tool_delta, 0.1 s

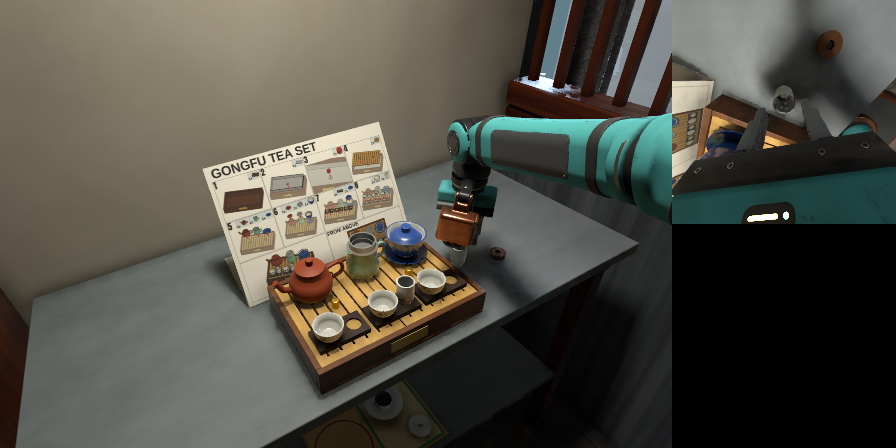R 239 544 717, 0 100 0, 93 0 -37, 47. Camera 1425, -3 57 82, 100 6 0

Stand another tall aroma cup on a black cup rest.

R500500513
